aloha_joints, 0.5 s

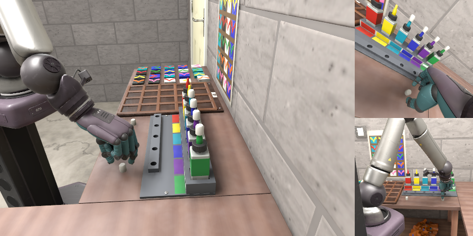R joints 26 29 -3 113 72 27 -106, 509 -137 30, 0 0 -100, 97 25 0, 20, tips 15 23 125, 15 71 126, 6 44 74, -10 40 66, -21 39 60. Torso joints 595. Base. Camera 797 -510 370, -32 82 -47, 94 34 -4
[0.451, 0.503, -0.044, 1.970, 1.256, 0.465, -1.842, 0.20, 0.015, 0.023, 0.125, 0.015, 0.071, 0.126, 0.006, 0.044, 0.074, -0.010, 0.040, 0.066, -0.021, 0.039, 0.060, 0.595, 0.000, 0.000, 0.000]

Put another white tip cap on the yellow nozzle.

[0.479, 0.550, -0.006, 1.969, 1.335, 0.436, -1.936, 0.06, 0.015, 0.032, 0.125, 0.016, 0.059, 0.126, 0.006, 0.044, 0.074, -0.010, 0.040, 0.066, -0.021, 0.039, 0.060, 0.595, 0.000, 0.000, 0.000]
